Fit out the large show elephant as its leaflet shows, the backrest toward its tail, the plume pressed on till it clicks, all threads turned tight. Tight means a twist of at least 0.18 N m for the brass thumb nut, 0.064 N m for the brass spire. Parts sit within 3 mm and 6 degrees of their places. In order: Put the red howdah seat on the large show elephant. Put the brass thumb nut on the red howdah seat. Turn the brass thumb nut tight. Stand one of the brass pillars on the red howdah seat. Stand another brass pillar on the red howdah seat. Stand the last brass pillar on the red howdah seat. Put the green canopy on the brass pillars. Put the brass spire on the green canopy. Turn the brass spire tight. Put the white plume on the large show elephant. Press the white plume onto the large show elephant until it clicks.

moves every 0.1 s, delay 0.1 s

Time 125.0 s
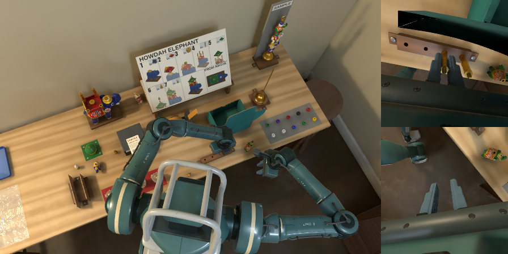C568 R583857341474597503514500599024e637792276 L543882369500600500592500538012e477793362

hold
L500488500e498488500
R499501502 L498473500500501500500
R493503508 L491457500500503500500
R485506517 L483451500500506500500
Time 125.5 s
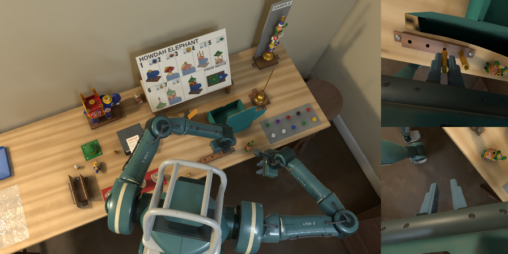C568 R582857342474597503514500599024e637792277 L542874368500600500593500537012e476788362

R476509527 L472452500500510500500e468464505
R470512533 L463458500499513500500
R468513536 L455465501499516500500
R467513538e483501552 L450471502500518501500
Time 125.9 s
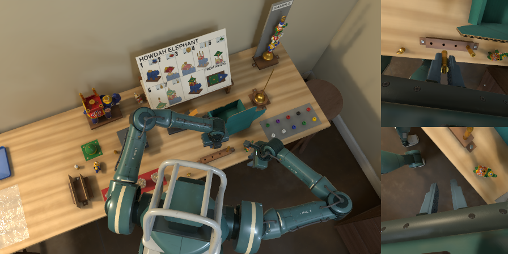C568 R574860351474597503514501599024e635793292 L532858368500600500597500526012e463775364

R468513536e479500550 L448478502500519501500
R469513535 L447481503500519501500
R475510528 L445485505500520501500e445491492
R482506520 L446486506500520500500e447493489
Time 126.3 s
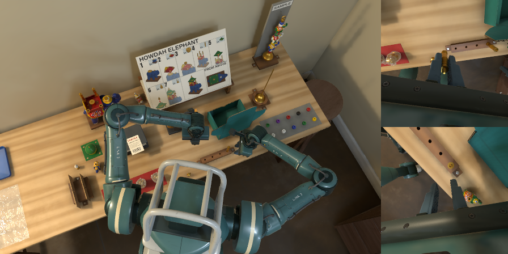C568 R559867368475597503513501599024e626794313 L508846369500600500600500496012e440768364

R491503510 L446489506500519501500e447496486
R497501504 L447491507500519501500e450502484
L447492509500520501500e451504481
L448493509500519501500e453506478
